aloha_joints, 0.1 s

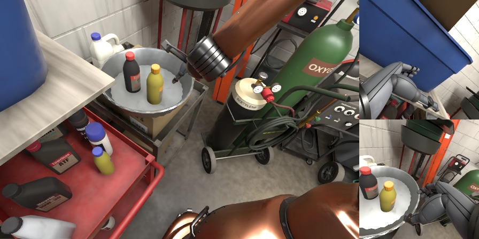R joints 24 31 12 126 63 -52 -2, 473 -344 1175, 44 5 -90, 10 -99 -1, 58, tips 13 4 104, 18 75 105, 3 74 105, -10 75 102. L joints 11 35 -10 130 -52 -78 87, 504 131 1319, 37 -93 4, -93 -37 -6, 81, tips 13 10 103, 18 -89 104, 3 -89 105, -11 -90 102. Torso joints 375. Camera 279 47 1545, 22 -54 -82, -82 -55 14
[0.193, 0.618, -0.173, 2.266, -0.905, -1.367, 1.519, 1.00, 0.013, 0.010, 0.103, 0.018, -0.089, 0.104, 0.003, -0.089, 0.105, -0.011, -0.090, 0.102, 0.412, 0.537, 0.212, 2.191, 1.105, -0.912, -0.039, 0.72, 0.013, 0.004, 0.104, 0.018, 0.075, 0.105, 0.003, 0.074, 0.105, -0.010, 0.075, 0.102, 0.375]

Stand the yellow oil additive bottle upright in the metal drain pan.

[0.192, 0.619, -0.173, 2.265, -0.903, -1.365, 1.518, 1.00, 0.013, 0.010, 0.103, 0.018, -0.089, 0.104, 0.003, -0.089, 0.105, -0.011, -0.090, 0.102, 0.383, 0.463, 0.228, 2.279, 1.160, -0.931, -0.039, 0.73, 0.013, 0.003, 0.105, 0.017, 0.075, 0.105, 0.003, 0.074, 0.105, -0.010, 0.075, 0.102, 0.375]
